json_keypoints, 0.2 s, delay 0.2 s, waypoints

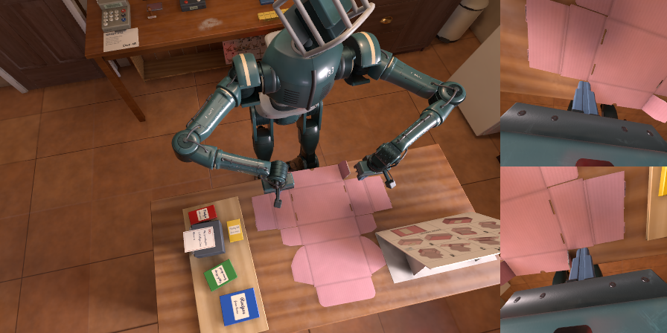R 402 -170 968, 1 7 -100, -3 -100 -7, 0. L 417 167 968, -1 -7 -100, -4 -100 7, 0. Base. Camera 699 -326 1984, -39 7 -92, 22 98 -2
{"right": {"points": [400.6, -178.5, 1088.0, 401.9, -160.0, 969.0, 401.4, -179.9, 967.6]}, "left": {"points": [417.9, 176.0, 1088.0, 416.9, 157.1, 969.1, 417.7, 177.0, 967.6]}, "base": [0.0, 0.0, 0.000]}

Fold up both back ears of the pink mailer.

{"right": {"points": [495.2, -220.0, 1060.0, 496.7, -203.8, 940.7, 496.2, -223.8, 939.7]}, "left": {"points": [513.2, 209.1, 1060.0, 512.6, 192.7, 940.6, 513.4, 212.7, 939.6]}, "base": [0.1, 0.5, 0.000]}
